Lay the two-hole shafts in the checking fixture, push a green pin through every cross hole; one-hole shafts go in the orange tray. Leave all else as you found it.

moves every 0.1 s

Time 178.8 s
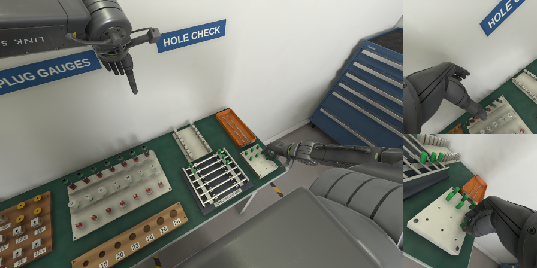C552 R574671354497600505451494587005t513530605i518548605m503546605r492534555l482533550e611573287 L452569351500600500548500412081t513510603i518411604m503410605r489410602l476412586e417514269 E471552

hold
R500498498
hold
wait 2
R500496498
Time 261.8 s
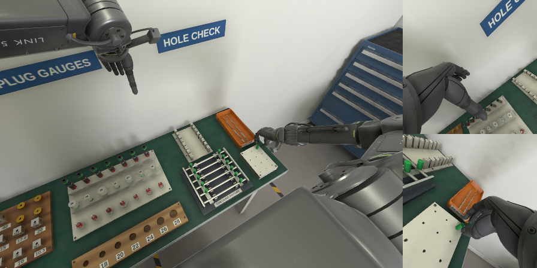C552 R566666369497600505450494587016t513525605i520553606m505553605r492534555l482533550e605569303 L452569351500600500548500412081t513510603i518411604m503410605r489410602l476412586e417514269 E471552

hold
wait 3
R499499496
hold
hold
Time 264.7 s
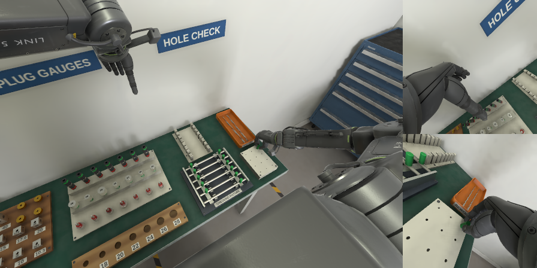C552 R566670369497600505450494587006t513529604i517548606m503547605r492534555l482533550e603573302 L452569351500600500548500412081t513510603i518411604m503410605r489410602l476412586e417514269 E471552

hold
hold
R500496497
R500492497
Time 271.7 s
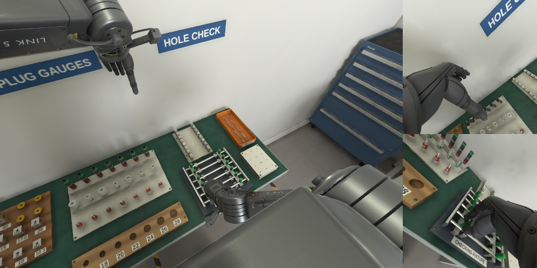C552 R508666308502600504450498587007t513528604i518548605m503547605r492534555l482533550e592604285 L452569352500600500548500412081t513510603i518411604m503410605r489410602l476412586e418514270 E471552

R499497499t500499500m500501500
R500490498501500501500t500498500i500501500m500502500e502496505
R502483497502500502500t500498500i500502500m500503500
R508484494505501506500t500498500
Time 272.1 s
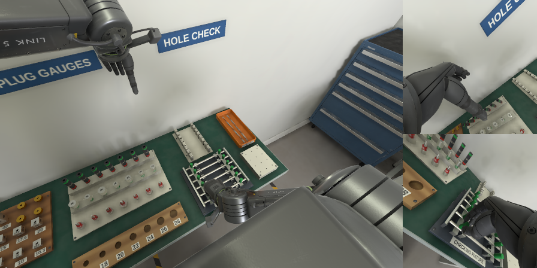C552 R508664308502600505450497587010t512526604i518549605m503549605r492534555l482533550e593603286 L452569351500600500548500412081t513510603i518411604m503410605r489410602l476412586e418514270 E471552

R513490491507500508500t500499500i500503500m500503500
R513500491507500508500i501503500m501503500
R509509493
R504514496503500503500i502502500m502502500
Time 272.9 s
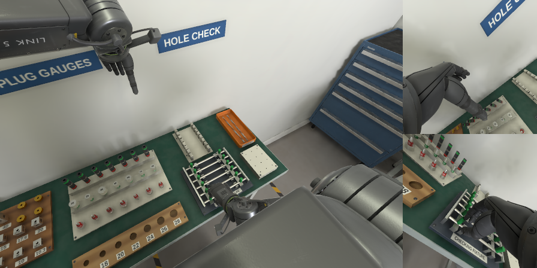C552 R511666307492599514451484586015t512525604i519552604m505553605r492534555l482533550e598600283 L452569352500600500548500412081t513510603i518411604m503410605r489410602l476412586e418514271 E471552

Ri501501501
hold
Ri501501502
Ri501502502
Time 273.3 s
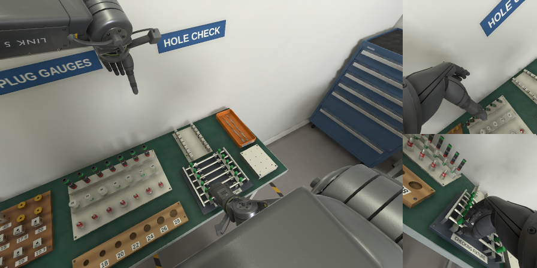C552 R511666307491599514451483586015t512525604i520552604m505553605r492534555l482533550e598600283 L452569352500600500548500412081t513510603i518411604m503410605r489410602l476412586e418514271 E471552

hold
R501509498
R501506498
R501501498i501503502
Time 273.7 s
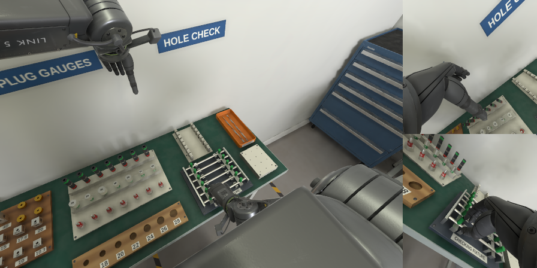C552 R511665307491599514451483586015t512525604i520553605m505553605r492534555l482533550e598600283 L452569352500600500548500412081t513510603i518411604m503410605r489410602l476412586e418514271 E471552

R501493499
R500488499
R500486499
R500488498i499499499
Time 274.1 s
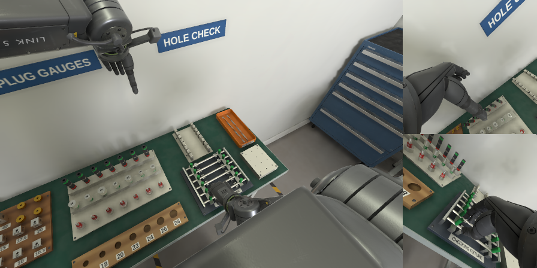C552 R512662306492599513451485586016t512525604i521555607m505553605r492534555l482533550e599599282 L452569352500600500548500412081t513510603i518411604m503410605r489410602l476412586e418514270 E471552

Ri499498499
hold
hold
hold
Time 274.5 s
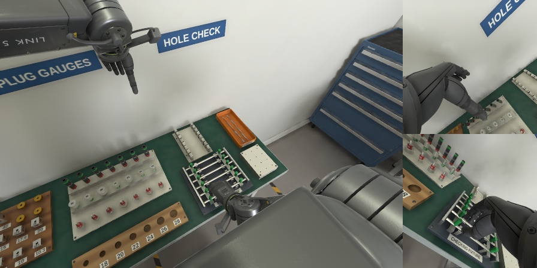C552 R512661306493599513451485586016t512525604i520553606m505553605r492534555l482533550e599598283 L452569352500600500548500412081t513510603i518411604m503410605r489410602l476412586e418514270 E471552

R502497502499500500500t500498500i500503499m500503500
R507493506499500499500t500492500i500508499m500508500
R515487514498500499500t500487500i500514500m500513500
R523481521497500498500t500483500i500517500m500517500
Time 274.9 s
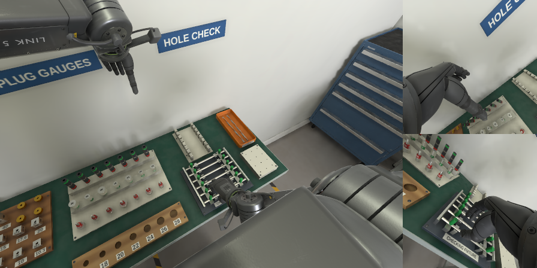C552 R514660308493599511451487586029t512519605i520560605m505561605r492534555l482533550e601596285 L452569352500600500548500412081t513510603i518411604m503410605r489410602l476412586e418514270 E471552

R530476525496500497500t500482500i500518500m500518500
R535472526495500497500t500481500i500518500m500518500
R537471526495500497500t500482499i500516500m500518500
R538470525495500497500i500510499
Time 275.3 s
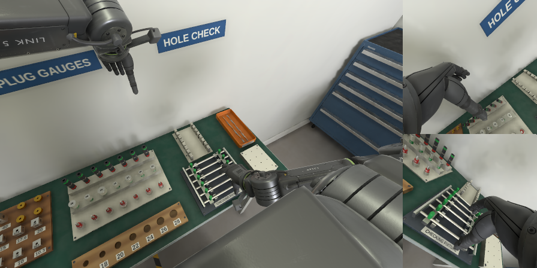C552 R526651317496600506451493587080t512493604i520586605m505586606r492534555l482533550e607578294 L452569351500600500548500412081t513510603i518411604m503410605r489410602l476412586e417514270 E471552

R538470524496500497500i500506499
R536471523496500497500t500498499
R529477519497500498500
R521483514497500498500
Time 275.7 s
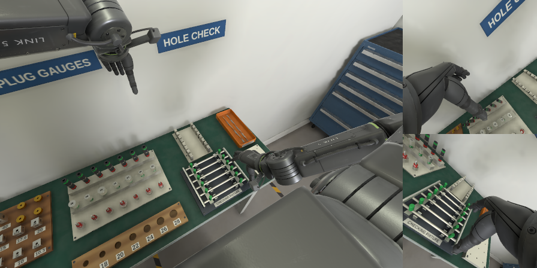C552 R537642325499600501450498587081t512490603i520590604m505590605r492534555l482533550e608553302 L452569351500600500548500412081t513510603i518411604m503410605r489410602l476412586e417514270 E471552

R512490507
R506494503
hold
hold
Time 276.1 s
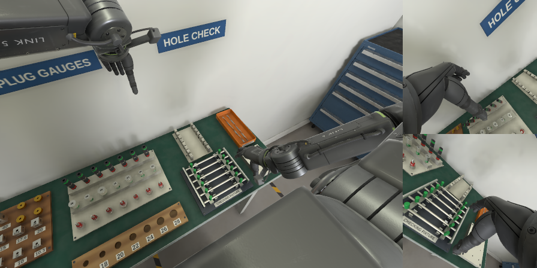C552 R539640326500600500451500587081t512490603i520590604m505590605r492534555l482533550e607546304 L452569351500600500548500412081t513510603i518411604m503410605r489410602l476412586e417514270 E471552

hold
hold
hold
hold
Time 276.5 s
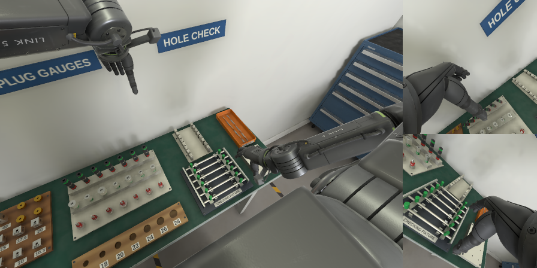C552 R539640326500600500451500587081t512490603i520590604m505590605r492534555l482533550e607546304 L452569351500600500548500412081t513510603i518411604m503410605r489410602l476412586e417514270 E471552

hold
hold
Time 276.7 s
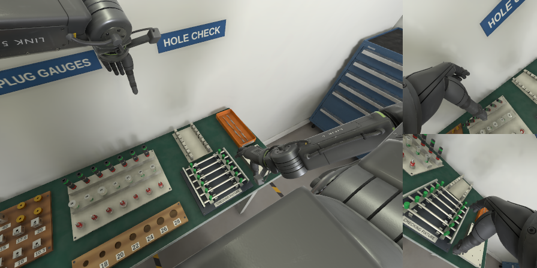C552 R539640326500600500451500587081t512490603i520590604m505590605r492534555l482533550e607546304 L452569351500600500548500412081t513510603i518411604m503410605r489410602l476412586e417514270 E471552

hold
hold
hold
hold
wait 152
done
